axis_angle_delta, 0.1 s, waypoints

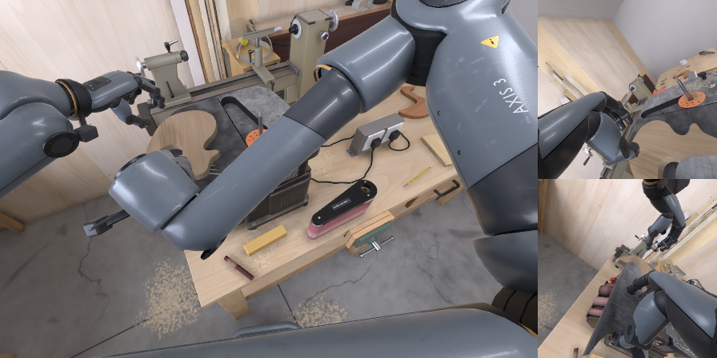R 394 136 1156, 4 -4 -100, 97 25 3, 39, tips 16 7 123, 27 81 125, 6 45 64, -14 43 56. L 583 198 1230, 34 -24 -91, -75 52 -42, 32, tips 17 -22 123, 26 -71 124, 6 -71 124, -13 -40 66. Base. Head -7 54. Camera 123 -10 1580, 58 -7 -81, -12 -99 0

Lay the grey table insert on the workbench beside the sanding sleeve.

right position: -4.8 7.3 -1.1; rotation: 0.55 0.66 0.51 2.1; gripper: 2.5; thumb: 0.6 3.6 -0.6; index: -0.3 -3.3 -0.9; middle: 0.0 0.0 0.0; ring: 0.0 0.0 0.0
left position: 0.0 0.1 0.0; rotation: -0.03 0.60 -0.80 0.8; gripper: 3.3; thumb: 0.0 0.0 0.0; index: 0.0 -0.1 0.1; middle: 0.0 -0.1 0.0; ring: 0.0 0.0 0.0
base: 0.0 0.0 0.0
head: 0.1 0.0
